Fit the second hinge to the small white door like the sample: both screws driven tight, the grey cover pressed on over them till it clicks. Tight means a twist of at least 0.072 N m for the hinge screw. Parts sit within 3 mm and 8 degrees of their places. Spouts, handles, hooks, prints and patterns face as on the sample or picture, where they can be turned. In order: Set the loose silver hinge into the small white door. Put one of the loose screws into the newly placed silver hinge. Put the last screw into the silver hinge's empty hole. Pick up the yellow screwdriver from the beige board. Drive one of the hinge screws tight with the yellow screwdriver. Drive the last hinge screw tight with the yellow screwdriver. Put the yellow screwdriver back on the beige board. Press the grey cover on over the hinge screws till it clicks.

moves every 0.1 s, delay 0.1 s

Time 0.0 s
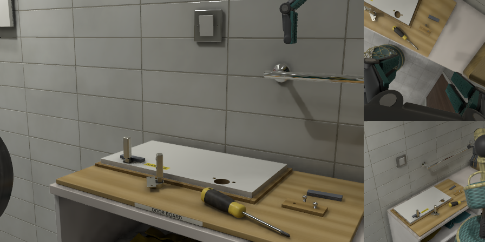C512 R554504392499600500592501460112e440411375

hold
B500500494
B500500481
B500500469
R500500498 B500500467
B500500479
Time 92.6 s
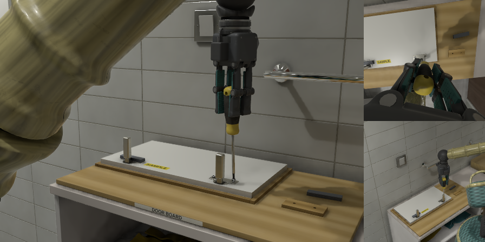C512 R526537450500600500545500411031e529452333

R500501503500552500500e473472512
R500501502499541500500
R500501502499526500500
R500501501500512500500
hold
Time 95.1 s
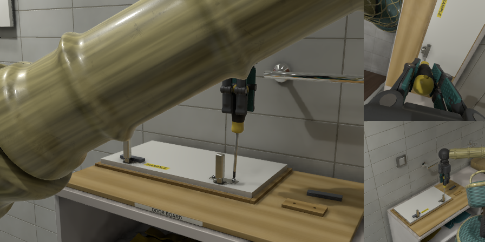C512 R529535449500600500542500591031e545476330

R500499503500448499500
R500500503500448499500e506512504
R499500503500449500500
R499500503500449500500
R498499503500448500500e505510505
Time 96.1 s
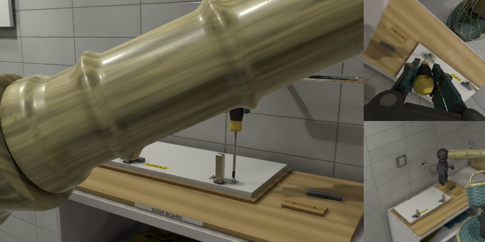C512 R528535452500600500402500519031e550486334

R499503500
R500505500500501500500
R500502500500510500500
R500500499500523500500
R501500499500537500500
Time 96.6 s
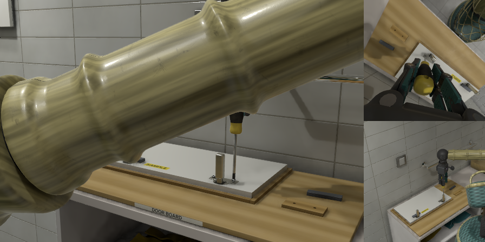C512 R528537452500600500403500526031e551487334

R501500498500548500500e497493497
R501500497500553500500
R500500497500554500500
R500500497500553500500e496492495
R499500497499552500500
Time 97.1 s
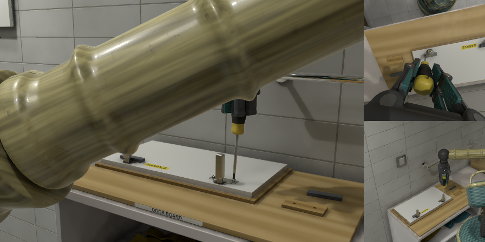C512 R529537450500600500461500592031e549483332

R499500497500551501500
R498500497500551500500e494489497
R497500498499551500500
R497500499499553501500e493487499
R497500498500553500500
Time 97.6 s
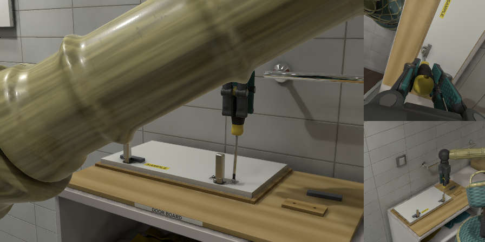C512 R528537449500600500553500585031e546477330

R496500498500554500500
R496500500499553500500e490483501
R496500501499554500500e489482503
R496500501499554501500e487480503
R497500501500554500500e486478503
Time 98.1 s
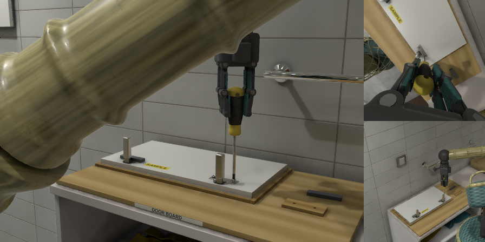C512 R527537449500600500600500500031e541468330

R497500502499554500500
R497500503499554500500
R498501503499555500500e479473507
R498501503500556500500
R499501503500557500500e475472509
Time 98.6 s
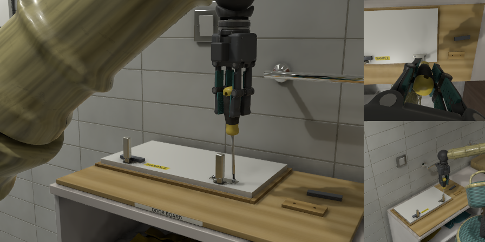C512 R526537450500600500553500415031e531455332

R500501503499556500500
R500501503499545500500e477476511
R500500502499533500500
R500500501499518500500
hold
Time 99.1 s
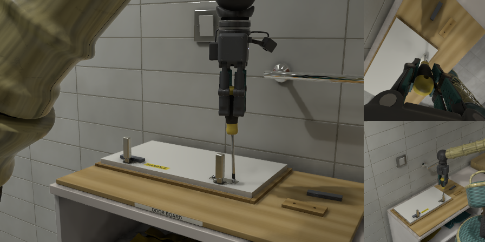C512 R526537451500600500474500404031e519442337

hold
hold
R500497500500501500500
R500495499500499500500
R499495499499483500500e510509494
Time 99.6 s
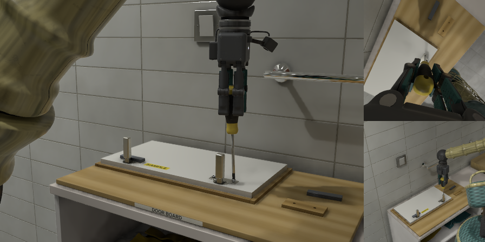C512 R526536451500600500471500404031e517441338

R498497498499464500500e522520491
R499500497500451500500
R500500496500446500500e528530488
R500499497500444500500e527532490
R500500497499443500500
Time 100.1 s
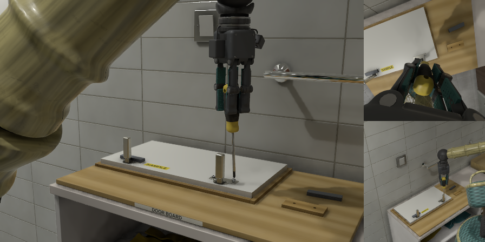C512 R526535450500600500546500411031e528451333

R501500497499444500500e521527494
R501500498500445500500
R502500498500446501500e518525496
R503500499499446500500
R503500500500446500500e514521499
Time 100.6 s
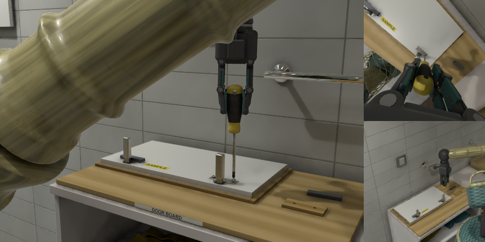C512 R527535448500600500600500495031e539465330

R502499500500446500500
R503500500500447500500e511518500
R502499502500448500500
R502500503500448500500e509516503
R501500503500449500500
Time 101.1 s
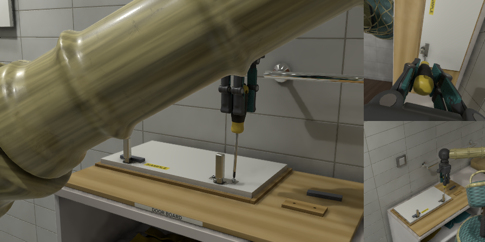C512 R529535449500600500559500581031e545475330

R501500502500449500500
R501499503500448500500e506512504
R500499504500448500500
R499500504500449500500
R498500503500448500500e505510505
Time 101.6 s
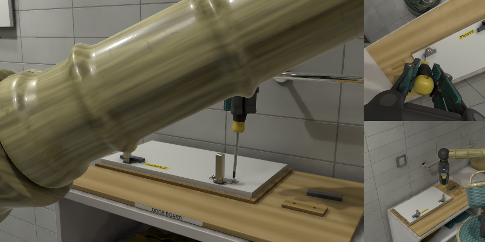C512 R529536450500600500467500595031e548482332

R497499503500447499500
R498500503500447500500
R497499502500452500500e504509504
R497499502500459500500
R498500501500474500500
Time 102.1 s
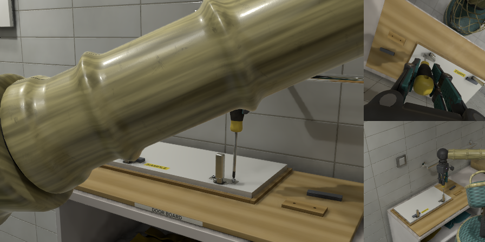C512 R528535452500600500405500530031e551486334

hold
R499502500
R499504500
R500503500500509500500
R500501499500521500500
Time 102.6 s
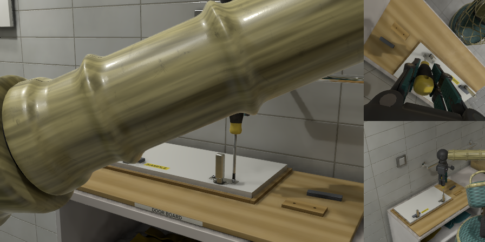C512 R528537452500600500401500516031e551488335

R501501498500535500500e499497498
R501501498500547500500
R502501498500553501500
R501501497500552501500e496493496
R500501497499551500500
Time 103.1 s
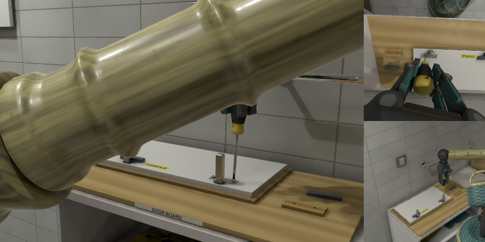C512 R529537451500600500441500581031e550485333

R499501497499551500500
R499501497499551500500e495490498
R498501497500552500500
R498501497500552501500
R497501498500552501500e494489498
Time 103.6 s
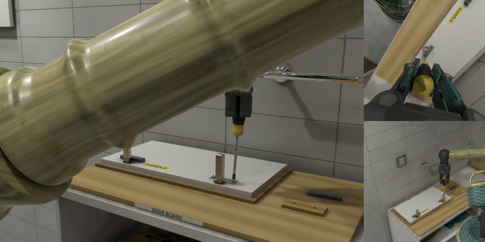C512 R529537449500600500532500595031e547480331

R496501498499552500500
R496501499499551500500e492486500
R496501499500553501500e491485500
R496501499500553501500e490483500
R496501501499553501500e488480502
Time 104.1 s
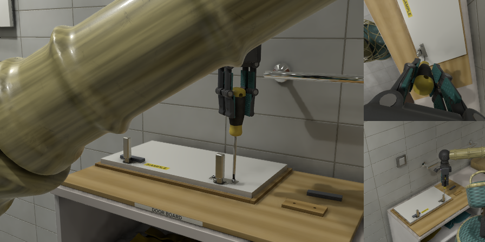C512 R527537448500600501597500526031e543472329

R496501502499554501500e486479504
R496501502499554501500e485478504
R497501502500554501500e484477505
R497501503500555501500e482475506
R498501504499555501500e479473509
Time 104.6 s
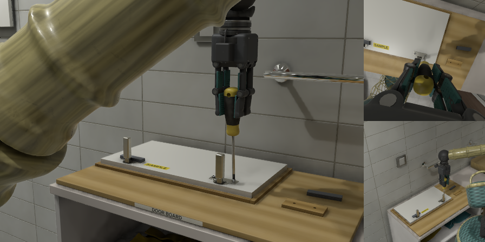C512 R526537449500600501573500432031e535461331

R498501504499557500500e477471510
R499501504500559500500e474470511
R500501503500550500500e475473510
R500501502500537500500
R500501501499521500500
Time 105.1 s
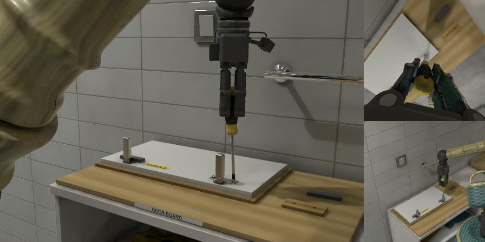C512 R526537451500600500484500401031e523446335

R500501501499508500500
hold
hold
R499497500500501500500
R499495500500499500500e501501498
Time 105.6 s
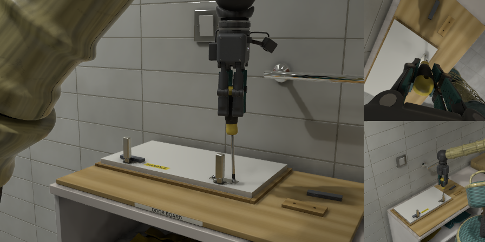C512 R526537451500600500471500404031e519442337

R499495499499482500500e511511495
R499498497499463500500e521521492
R500500496500451500500
R500499496500446500500e527529489
R499499496500443500500e527531491
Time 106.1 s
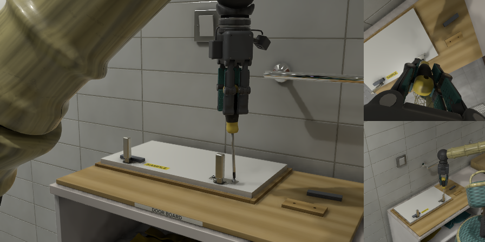C512 R526536450500600500526500404031e526449334

R501500497500443500500e523529493
R502500497500445500500e520527495
R502500497499446500500
R502500498500446500500e515523498
R502499499500446500500
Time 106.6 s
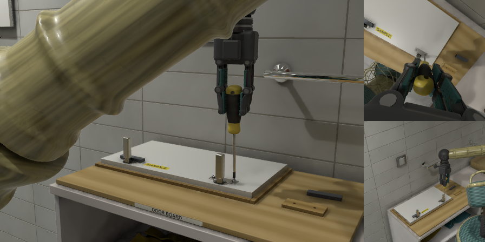C512 R527536448500600499597500474031e538464330

R503500499500446500500e513521500
R503499501500447500500
R503500502500448500500e511518502
R503500502500448499500
R503500502500448499500
